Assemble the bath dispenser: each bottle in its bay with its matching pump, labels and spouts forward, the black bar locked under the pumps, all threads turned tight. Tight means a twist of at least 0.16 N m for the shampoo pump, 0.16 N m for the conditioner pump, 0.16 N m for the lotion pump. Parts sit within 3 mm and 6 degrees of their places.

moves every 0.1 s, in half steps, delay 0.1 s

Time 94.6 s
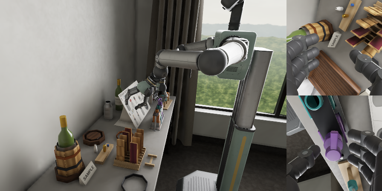C521 R542641611500600501415500552044t500468645i523529647m500530646r477529646e587544662 L489596484438578498577562512048t500534645i523468647m500468647r477468647e566526419

R501480502500420500500e483448497
R501494502501396497500e486464493
R503498501501390497500
R503498501500392500500
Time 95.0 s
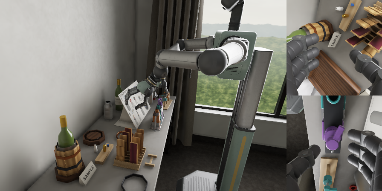C521 R542635611500600500400500504044t500468645i523529647m500530647r477529646e585534663 L489596484438578498577562512048t500534645i523468647m500468647r477468647e566526419

R503500501500392500500e491480494
R503498501500392500500
R503498501502392499500
R504498502502390499500
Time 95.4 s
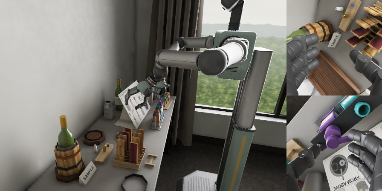C521 R542635611500600500428500431044t500468645i523529647m500530647r477529646e583529662 L489596484438578498577562512048t500534645i523468647m500468647r477468647e566526419

R501498502500390500500
R501500502500390500500
R501500502502392499500
R503498501502392499500
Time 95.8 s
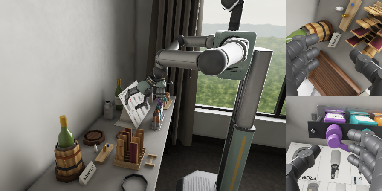C521 R542635611500600500501500400044t500468645i523529647m500530647r477529646e582526661 L489596484438578498577562512048t500534645i523468647m500468647r477468647e566526419

R503498501500392500500e491476489
R503498501500390500500
R503498501502390499500
R503498501502390499500
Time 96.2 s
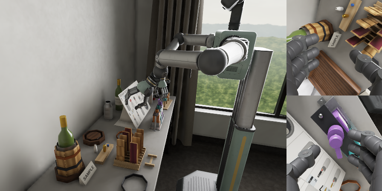C521 R542635611500600500573500432044t500468645i523529647m500530647r477529646e581521659 L489596484438578498577562512048t500534645i523468647m500468647r477468647e566526419

R501498502500392500500e498498497
R502498503500392500500
R504500502502390499500e498506497
R503498501502392499500
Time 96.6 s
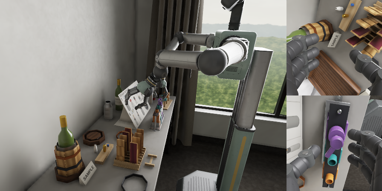C521 R542635611500600500600500506044t500468645i523529647m500530647r477529646e580519658 L489597484438578498577562512048t500534645i523468647m500468647r477468647e566526419

R503500501500392500500e497500495
R501498502500390500500e500506500
R503500501502392499500
R504500502502390499500e499508498
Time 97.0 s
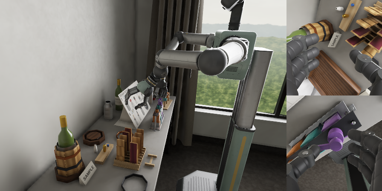C521 R542635611500600500564500576044t500468645i523529647m500530647r477529646e580519658 L489596484438578498577562512048t500534645i523468647m500468647r477468647e566526419

R503498501500390500500
R503506501499408498500
R501518502500434500500e496518498
R503538501500464500500e496542498
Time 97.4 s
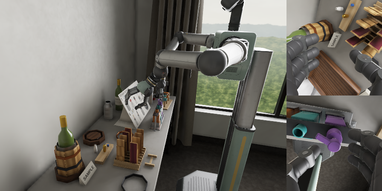C521 R542636611500600500493500600044t500468645i523529647m500530647r477529646e579518657 L489596484438578498577562512048t500534645i523468647m500468647r477468647e566526419

R504554499500486500500t500501500m500499500e496546493
R505550497t500504500i500496500m500496500r500497500
R503530498t500508500i500493500m500492500r500493500
R503512498t500511500i500490500m500490500r500490500
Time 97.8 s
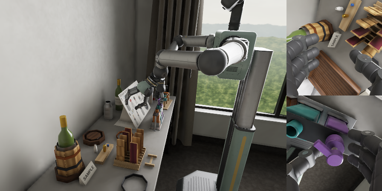C521 R543646611500600500477500597042t500469645i523529647m500529647r477529646e578527656 L489596484438578498577562512048t500534645i523468647m500468647r477468647e566526419

Rt500512500i500489500m500488500r500489500
R503498501t500512500i500488500m500500499r500488500
Rt500505498i500500499m500496498r500500499
Rt500512494i500498498m500489496r500498498
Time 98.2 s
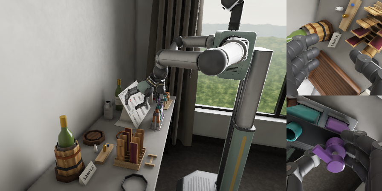C521 R543647610500600500477500597029t500478646i523517647m500524648r477517647e578528656 L489596484438578498577562512048t500534645i523468647m500468647r477468647e566526419

Rt500517491i500497497m500483495r500496497
R501498502500526500500t500513494i500497498m500485496r500496498
R502500503500572500500t500514495i500496499m500482495r500493498
R501500504498604501500t500513495
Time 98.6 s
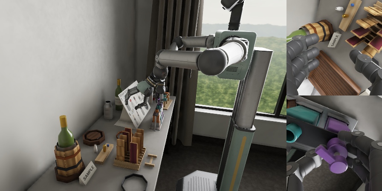C521 R542647611500600500484500599027t500481644i523514644m500526647r477518645e578529656 L489596484438578498577562512048t500534645i523468647m500468647r477468647e566526419

R502500506498616501500
R503500505498616501500t500516494i500498500m500481495
R503500505498618501500t500515495
R502500503498616501500t500517493i500498499m500480494r500493498e513524508
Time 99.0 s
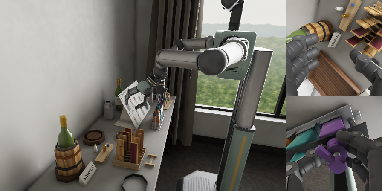C521 R542648611500600500562500579027t500481644i523512644m500525647r477517645e582535659 L489596484438578498577562512048t500534645i523468647m500468647r477468647e566526419

R503500505498620501500t500515495i500499500m500482495r500494499
R505500504500616500500t500517493m500481494r500493498
R507500503500618500500t500519492i500498500m500479494r500492498
R507500503499618503500t500520491i500498499r500492497e511520505
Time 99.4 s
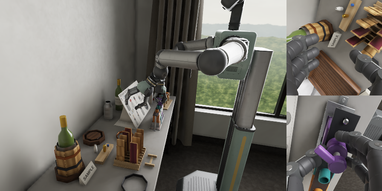C521 R543648612501600500600499504027t500481645i523510644m500525647r477516646e585541661 L489596484438578498577562512048t500534645i523468647m500468647r477468647e566526419

R507500503499616503500t500521491i500497499m500478493r500491497
R507500500499618503500
R507500500500618500500t500518492i500499500m500479494r500493498
R506500498500616500500t500519492m500478494r500492498
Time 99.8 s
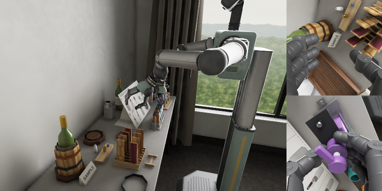C521 R543648612500600500567500426026t500481644i523508643m500525647r477516645e588545662 L489596484438578498577562512048t500534645i523468647m500468647r477468647e566526419

R506500498500616500500t500521491m500477493r500491497e501508497
R504500499501616502500e496496498
R503500498501616502500e498502497
R503500498501606502500e495498496
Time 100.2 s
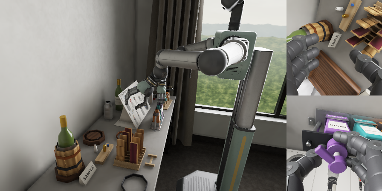C521 R544648612500600500488500401026t500481644i523508643m500525647r477516646e589548662 L489596484438578498577562512048t500534645i523468647m500468647r477468647e565526419

R503500498500584500500
R502500499500562500500t500518492i500501500m500478493r500493497
R502500499500552500500t500519492r500492498
R502500499500542500500t500520491i500499500m500477493e495498496
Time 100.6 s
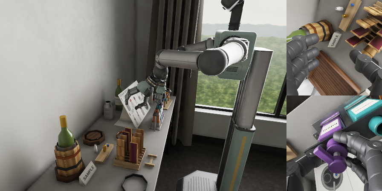C521 R544648611500600500430500428027t500481644i523508643m500525647r477516645e589549662 L489596484438578498577562512048t500534645i523468647m500468647r477468647e565526419

R502500499500534500500m500476492e489486495
R502498499500524500500
hold
hold
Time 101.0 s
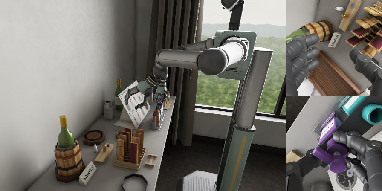C521 R544648611500600500415500448027t500481644i523507643m500525647r477515646e588548662 L489596484438578498577562512048t500534645i523468647m500468647r477468647e565526419

hold
Rt500511496m500488497r500497499
Rt500499500m500499500r500499500
Ri500501500m500501500r500501500
R503500501
Rt500500499i500502500m500501500r500502500
Rt500499500i500502500m500501500
Rt500495500i500506501m500504500r500506500
Rt500492500i500515502m500507499r500510500
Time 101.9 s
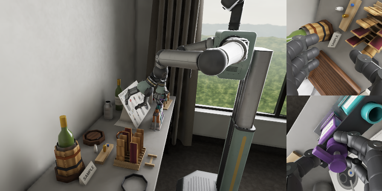C521 R544648611500600500414500449032t500478645i523509643m500528648r477517646e588548662 L489596484438578498577562512048t500534645i523468647m500468647r477468647e566526419

Ri500515503m500504499
Rt500496500i500513502m500501499
Rm500498499
Ri500504501m500497500r500501501
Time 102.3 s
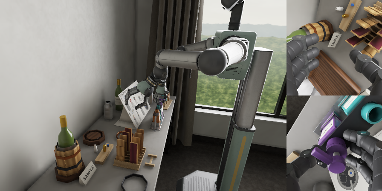C521 R544648611500600500414500449043t500472645i523524646m500532647r477526646e588548662 L489596484438578498577562512048t500534645i523468647m500468647r477468647e566526419

R501494502m500496500
R501488502m500496500
R499470503501498502500t500497500i500504500m500501500r500503500e493472504
R499446506501492504500m500501500e489444509
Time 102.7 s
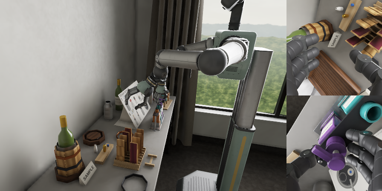C521 R544647611500600500414500449039t500472645i523527647m500528647r477527647e588547662 L489596484438578498577562512048t500534645i523468647m500468647r477468647e566526419

R504432517503478508500t500496500i500504500m500502500r500504500
R513432534507460517500t500496500i500503500m500503500r500504500
R523448559512442521500
R534474588517428522500m500502500
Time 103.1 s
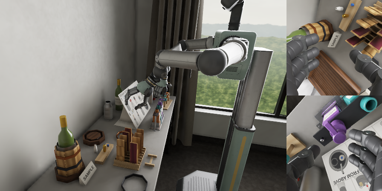C521 R545633616490599502428494431045t500468645i523531647m500531647r477531647e591536668 L489597484438578498577562512048t500534645i523468647m500468647r477468647e566526419

R539500606518422512500i500501500
R537516610516422499500e585484549
R535528611513420487500e569484536
R533534608507420478500e548490521
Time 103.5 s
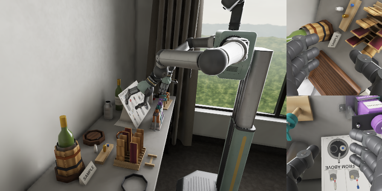C521 R552634638482598505477501403048t500467645i523532647m500532647r477532647e610532681 L489596484438578498577562512048t500534645i523468647m500468647r477468647e566526419

R531534602503424476500
R527530592500432478500
R522522569501448483500
R516512542499466488500
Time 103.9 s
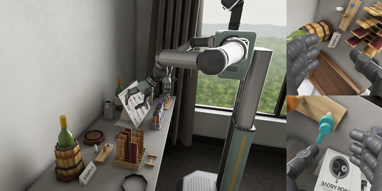C521 R558641659497600500529501404048t500467645i523532647m500532647r477532647e618530685 L489596484438578498577562512048t500534645i523468647m500468647r477468647e565526419

R509504521498482494500
hold
hold
hold
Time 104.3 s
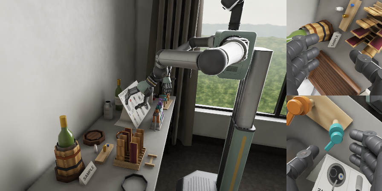C521 R560642663500600499541499409048t500467645i523532647m500532647r477532647e618530685 L489596484438578498577562512048t500534645i523468647m500468647r477468647e565526419

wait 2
R503500498
hold
R502500499
hold
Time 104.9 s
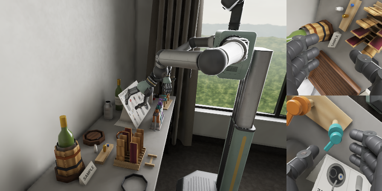C521 R560642663500600500540499409048t500467645i523532647m500532647r477532647e618530684 L489596484438578498577562512048t500534645i523468647m500468647r477468647e565526419

hold
R502504499501498502500
R503514498t500501500i500499500m500499500r500498500
R504530499500498500500t500503500
R503542501500498500500t500501500
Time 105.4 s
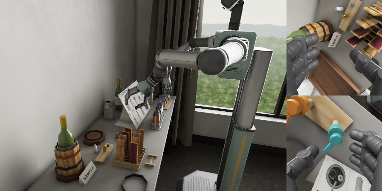C521 R560645663500600500541500409047t500467645i523532647m500532647r477532647e618531684 L489596484438578498577562512048t500534645i523468647m500468647r477468647e565526419

R500548500t500502500i500499500m500499500
R500548500t500500501
R502542499t500500501
R502532499t500499500e482512491
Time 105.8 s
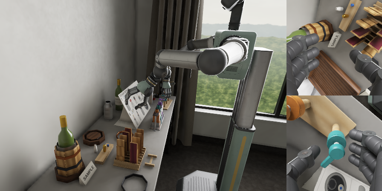C521 R560655663500600500542500409045t500468645i523531647m500531647r477530647e615536682 L489596484438578498577562512048t500534645i523468647m500468647r477468647e565526419

R502520499
R503508501
hold
R503500501
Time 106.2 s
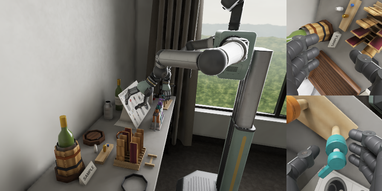C521 R560659663500600500542500409046t500467645i523531647m500531647r477530647e613538681 L489596484438578498577562512048t500534645i523468647m500468647r477468647e565526419

R502500499
hold
Rt500502500i500498500m500498500r500498500
Rt500505500i500495500m500495500r500495500
Rt500509500i500492500m500492500r500491500
Rt500511500i500489500m500489500r500489500
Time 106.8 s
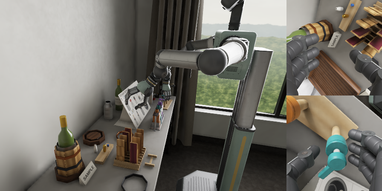C521 R560659663500600500542500409043t500468645i523529647m500529647r477529647e613538681 L489596484438578498577562512048t500534645i523468647m500468647r477468647e565526419

Rt500506500i500496500m500496500r500497500
Rt500503499r500500499
Rt500508497i500499499m500496498r500498499
Rt500514494i500495498m500492497r500494498
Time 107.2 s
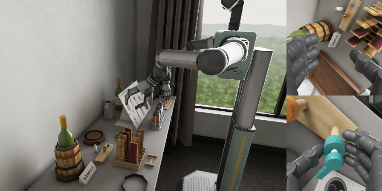C521 R560659663500600500542500409031t500476645i523522647m500524647r477522647e613538681 L489596484438578498577562512048t500534645i523468647m500468647r477468647e565526419

hold
R502490499t500513496i500493498m500487497r500493498
R502480499m500485497r500495499
R502460499i500496499m500484496
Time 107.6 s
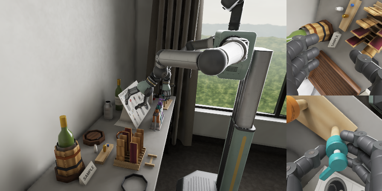C521 R560659663500600500542500409028t500481643i523517645m500526647r477516645e613538681 L489596484438578498577562512048t500534645i523468647m500468647r477468647e565526419

R503438501i500497500m500483496r500497500
R503420501t500511496m500482495
R501412497500496500500i500498500r500498500
R498412489500484500500
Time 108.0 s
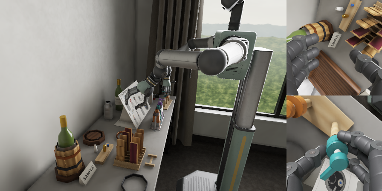C521 R560647663500600500542500409028t500481643i523513644m500526647r477512644e617532684 L489596484438578498577562512048t500534645i523468647m500468647r477468647e565526419

R495412477500468500500t500512496i500497499m500481494
R490414459501442497500e485458496
R483416442501418497500e466456489
R480422429502404499500e457458483
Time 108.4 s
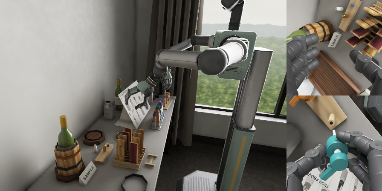C521 R558628658500600500564500423027t500481643i523512644m500526647r477511644e619524685 L489596484438578498577562512048t500534645i523468647m500468647r477468647e565526419

R479426421500396500500
R480440415499394498500e441452469
R476456410499394498500e429450458
R475476404500394500500e426464453
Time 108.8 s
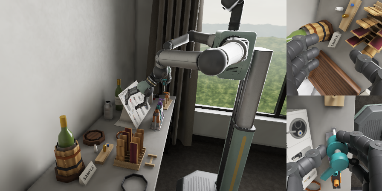C521 R553613642500600500599500487027t500481644i523512644m500526647r477511644e609514681 L489596484438578498577562512048t500534645i523468647m500468647r477468647e565526419

R473490398500396500500e420482445
R473496393500394500500e418484437
R473498393497394499500e421488432
R473498393497392499500e425488427
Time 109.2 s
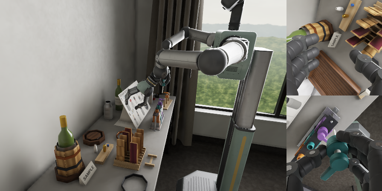C521 R547610621501600500579499561027t500481644i523512644m500526647r477511644e593508669 L489596484438578498577562512048t500534645i523468647m500468647r477468647e565526419

R474502400498396501500e432490423
R476514410499394503500
R481528428498398501500
R488546453498404501500m500480494r500499499e462526451
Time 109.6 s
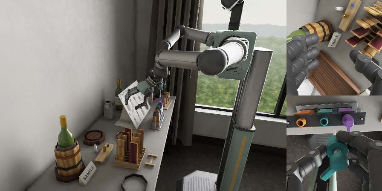C521 R541611599501600500511500599027t500481644i523512644m500526647r477511644e578506653 L489597484438578498577562512048t500534645i523468647m500468647r477468647e565526419

R496556479498418501500
R501548494498444501500
R503528501498468501500
R504512502498486501500
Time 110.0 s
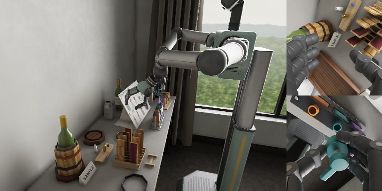C521 R539622592501600499454502589027t500481644i523512644m500526647r477511644e572511646 L489596484438578498577562512048t500534645i523468647m500468647r477468647e565526419

hold
R503498501501500502500
hold
hold
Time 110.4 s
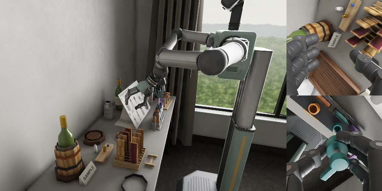C521 R539624592501600499448502585027t500481644i523512644m500526647r477511644e572512645 L489596484438578498577562512048t500534645i523468647m500468647r477468647e566526419

hold
hold
R503498505
hold
hold
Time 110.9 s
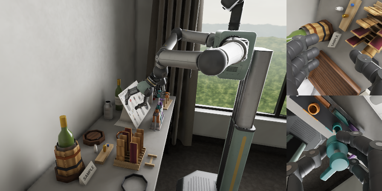C521 R539624592501600499448501585027t500481644i523512644m500526647r477511644e572512646 L489596484438578498577562512048t500534645i523468647m500468647r477468647e565526419

R504498502
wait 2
R504508502507502503500
R505518504511504505500
R504526502508504504500
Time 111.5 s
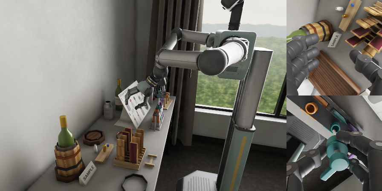C521 R540625592500600502449498586027t500481644i523512644m500526647r477511644e572512645 L489596484438578498577562512048t500534645i523468647m500468647r477468647e565526419

R503530501504502502500
R504540499505500504500t500511497i500497499m500479494r500500501
R505552497508500504500
R507556496509500506500
